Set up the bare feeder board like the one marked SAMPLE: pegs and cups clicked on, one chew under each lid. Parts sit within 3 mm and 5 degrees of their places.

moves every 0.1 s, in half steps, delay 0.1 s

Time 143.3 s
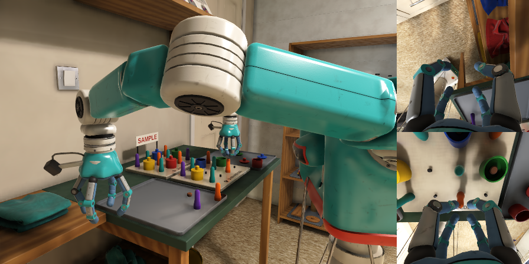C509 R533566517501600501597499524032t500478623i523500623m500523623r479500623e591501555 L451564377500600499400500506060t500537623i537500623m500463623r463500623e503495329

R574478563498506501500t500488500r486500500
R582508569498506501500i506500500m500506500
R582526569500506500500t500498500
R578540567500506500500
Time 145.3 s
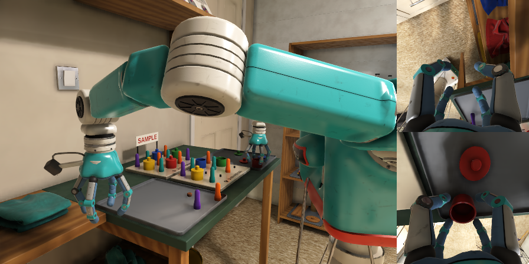C509 R568584547500600500599500514059t500464623i536500623m500536623r464500623e627489550 L451564378500600499400500506060t500537623i537500623m500463623r463500623e503495329

Rt500505500i495500500m500495500r505500500
R500500500t500505500i495500500m500495500r505500500
Rt500505500i495500500r505500500
Rt500505500i495500500m500495500r505500500
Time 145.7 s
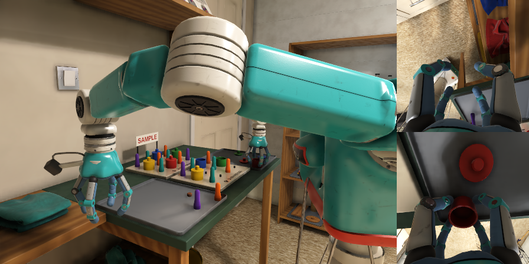C509 R568585547500600500599500514048t500470623i531500623m500531623r469500623e627489550 L451564377500600499400500506060t500537623i537500623m500463623r463500623e503495329

Rt500505500i495500500m500496500r505500500
Rt500502500i498500500m500498500r501500500
Rt500515494i478500491m500478491r522500491
R503494500t500529484i460500474m500460475r540500474
R502476499t500538473i452500457m500451458r549500457
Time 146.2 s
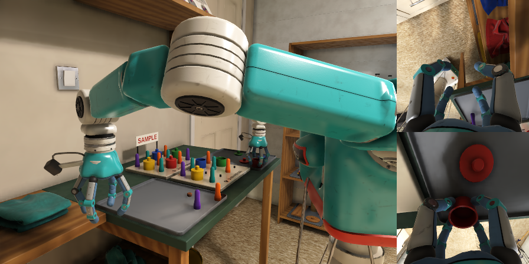C509 R568585547500600500599500514042t500473623i528500623m500528623r472500623e627489550 L451564377500600499400500506060t500537623i537500623m500463623r463500623e503495329

R498456494i453500458m500453459
R481440477500498500500t500536474i453500459m500453460r547500459
R461432460500496500500i453500460
R446432443498492501500t500535475
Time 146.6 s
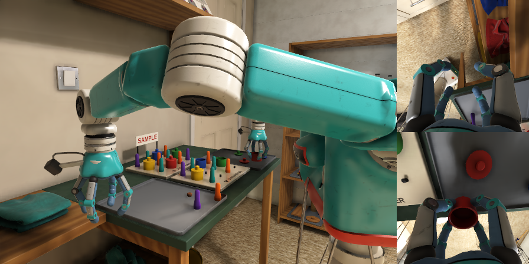C509 R564574543500600500599500516040t500474622i527500622m500528622r473500622e628487549 L451564377500600499400500506060t500537623i537500623m500463623r463500623e503495329

R440438435498490501500
R435446429500490500500
R432454426500492500500
R429462426500492500500
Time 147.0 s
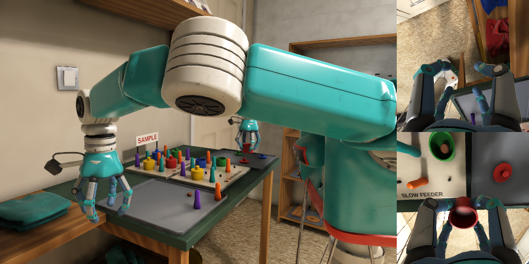C509 R550563528500600500597500523040t500474622i527500622m500528622r473500622e616492554 L451564378500600499400500506060t500537623i537500623m500463623r463500623e503495329

R428470425500490500500e397528514
R427484420500490500500e385526503
R426500422500490500500
R429524426500490500500
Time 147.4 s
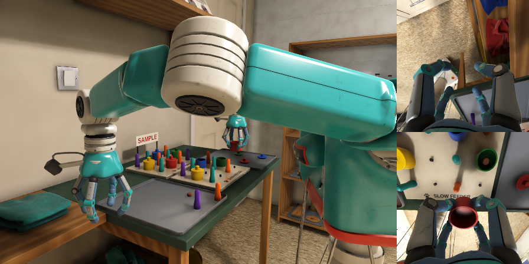C509 R536559514500600500596500529040t500474622i527500622m500528622r473500622e598497555 L451564377500600499400500506060t500537623i537500623m500463623r463500623e503495329

R439542434498490501500
R454556449498490501500
R472560466500492500500
R486552483500494500500
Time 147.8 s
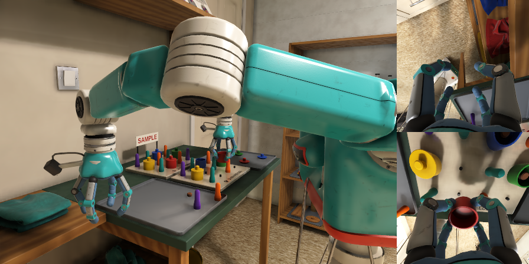C509 R523571501500600500593500536040t500474622i527500622m500528622r473500622e574507551 L451564377500600499400500506060t500537623i537500623m500463623r463500623e503495329

R496538493500494503500
R502520499
R502506499500498500500
R502500499
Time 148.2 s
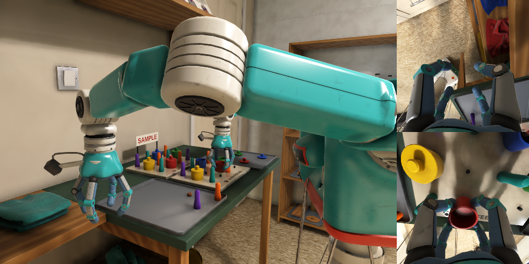C509 R522577500499600500592501539040t500475622i527500622m500528622r473500622e573510551 L451564377500600499400500506060t500537623i537500623m500463623r463500623e503495329

hold
hold
hold
R501504502
R500512503
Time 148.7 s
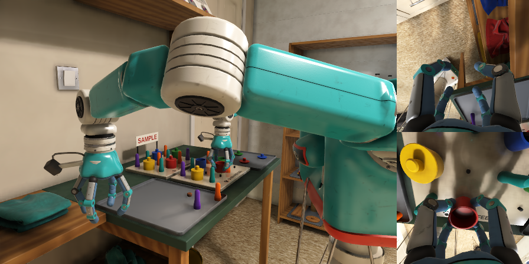C509 R522577500500600500592500539040t500474622i527500622m500528622r473500622e573511551 L451564377500600499400500506060t500537623i537500623m500463623r463500623e503495329

R500514500
R500512500
R502512499
R503514500
